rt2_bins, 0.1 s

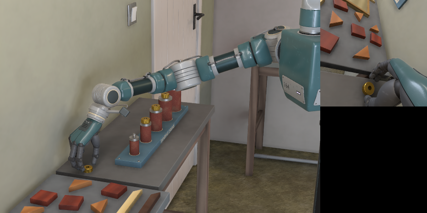R 735 -91 25, 0 1 -100, 83 55 0, 38, tips 15 20 124, 24 73 125, 6 74 125, -10 41 66, -21 39 59. Base. Camera 896 1414 752, -24 -91 -34, -97 25 0

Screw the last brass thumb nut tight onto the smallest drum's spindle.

0 128 128 127 128 128 128 169 128 128 128 128 126 128 128 126 128 128 128 128 128 128 128 128 128 128
